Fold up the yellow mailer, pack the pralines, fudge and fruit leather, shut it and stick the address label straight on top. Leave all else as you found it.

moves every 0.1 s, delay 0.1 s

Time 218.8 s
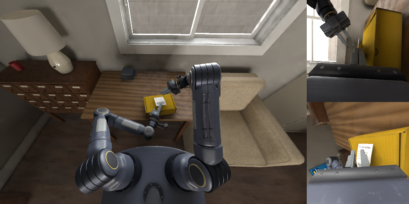C554 R518653378423564500564577497014e549562322 L518658355537507592502600492000e422645323 E500554

R491516498
R493514498
R496512498
R498510498
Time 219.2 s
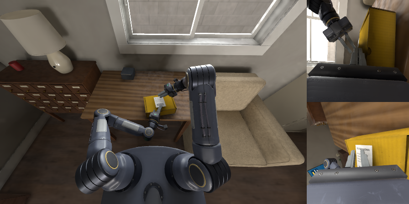C554 R514659377423564500564577497014e548565324 L518660355538507592502600491000e422646323 E500554

R498508499
R499504499
hold
hold
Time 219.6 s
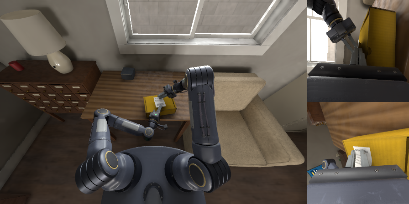C554 R514662377423564500564577497013e548566325 L518660355537507592502600491000e422646323 E500554

L500499498500500500513
hold
hold
hold
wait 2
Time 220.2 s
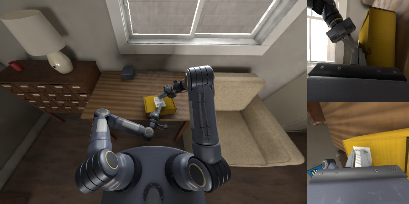C554 R514661377423564500564577497013e548566325 L518660355537508592502600491000e422646323 E500554

hold
hold
hold
hold
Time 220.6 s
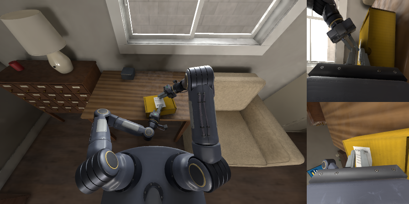C554 R514661377423564500564577497013e548566325 L518660355537508592502600491013e422646323 E500554

hold
hold
hold
hold
L499500501
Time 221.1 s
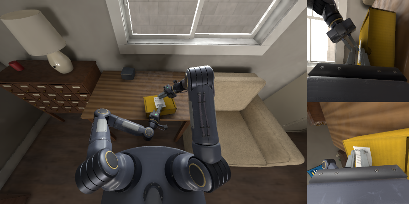C554 R514661377423564500564577497013e548567325 L518660355537507592502600491013e422646323 E500554

hold
hold
L499499499
hold
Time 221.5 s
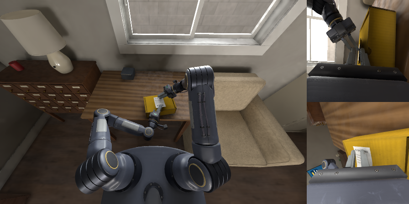C554 R514661377423564500564577497013e548567325 L518660355537507592502600491013e422645323 E500554

hold
L498500494497500499500
L496499489492500498500
L495499486488500498500
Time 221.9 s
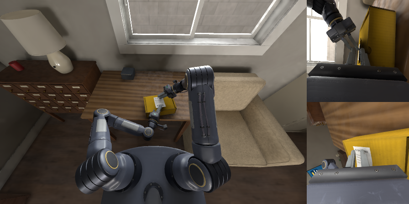C554 R514661377423564500564577497013e548566325 L517660353537510592503599488013e421646322 E500554

L495498487485500498500
L495495489481500497500
L496493493479501499500
L500492505482510510500
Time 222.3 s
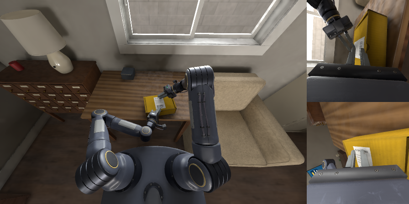C554 R514661377423564500564577497013e548567325 L515659349538531587506593464013e418644322 E500554

L504492518486521521500e478437509
L504494529489524524500
L502498533491520520500
L498505535494512511500
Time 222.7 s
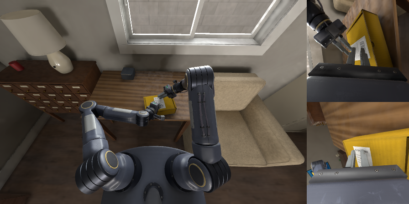C554 R514662377423564500564577497013e548567325 L516656358546559567470581450013e412616325 E500554

L496512532e497494498
L495516520e498511498
L498514505e500512499
L500508498
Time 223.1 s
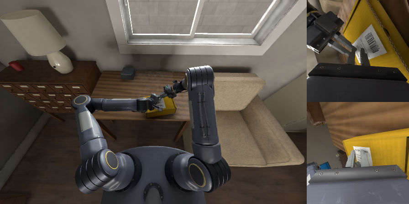C554 R514661377423564500564577497013e548566325 L515661369547564561461577449013e410616324 E500554

L501504495
L502503488
L504503480
L505504475
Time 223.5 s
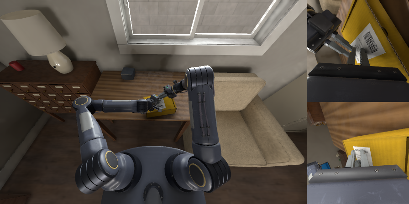C554 R514662377423564500564577497013e548567325 L515662366547563562461577450012e411617324 E500554

L505504474e505507502
L505504475e504507502
L504504478498501500500e504508501
L503504484e504504501
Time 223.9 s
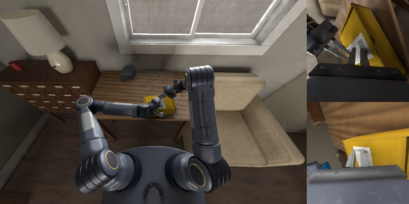C554 R514661377423564500564577497013e548566325 L517662358546563562461578450012e412619325 E500554

L502504489e502504500
Re495504502 Le502502501
hold
hold
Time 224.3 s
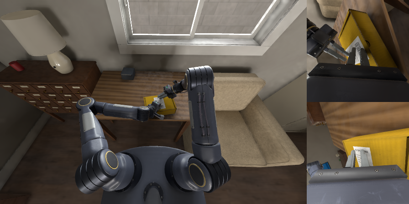C554 R514662377423564500564577497013e547567325 L517662356547563562461578450011e412619325 E500554

hold
R510485502500500500537 L497483495498500500539
R523469504e506494498 L490465496e488470495
R537466505e517488494 L475462498e472468483
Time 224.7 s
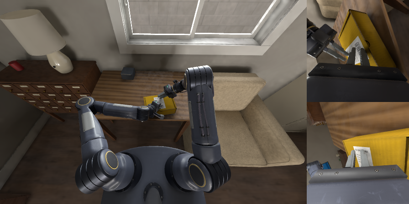C554 R517657377423564499564577497014e548564323 L516657355547564561461577449013e410613324 E500554

R543476505 L460473498e459474470
R549480507 L453478498e454475461
R548482507 L454480498e456476456
R548482508 L453479498e459475450
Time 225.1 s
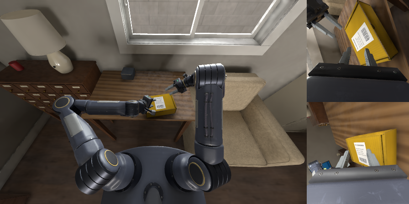C554 R536647381423564500564577497050e558563322 L499646354547564561461577449050e392602309 E500554

R546484507 L456480498e465475449
R528489503 L473487498e480484467
R509496500500500500500 Le494496490
hold
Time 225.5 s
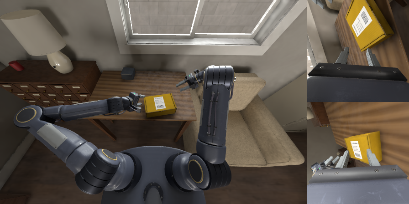C554 R551642384423564500564577497050e565565323 L485639354547564561461577449050e383595294 E500554

hold
L500500499
hold
R499499499
R499499500 L500500498
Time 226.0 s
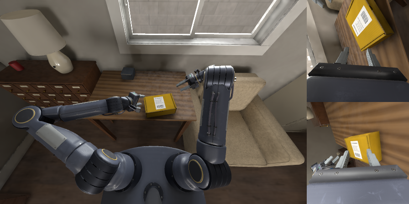C554 R551642384423564499564577497050e565565323 L485639354547564561461577449050e383595294 E500554

hold
hold
hold
hold
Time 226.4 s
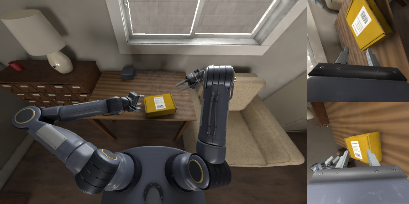C554 R550642384423564499564577497050e565565323 L485639353547564561461577449050e383595294 E500554

hold
hold
hold
hold
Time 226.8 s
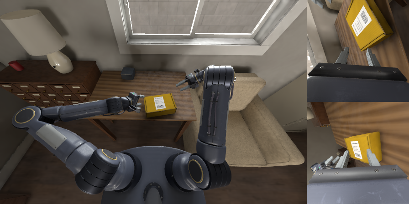C554 R550642384423564499564577497050e565565323 L485639353547564561461577449050e383595294 E500554

hold
hold
hold
hold
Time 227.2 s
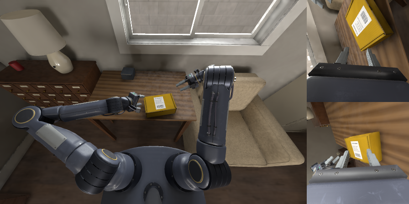C554 R550642384423564499564577497050e565565323 L485639353547564561461577449050e383595294 E500554

done
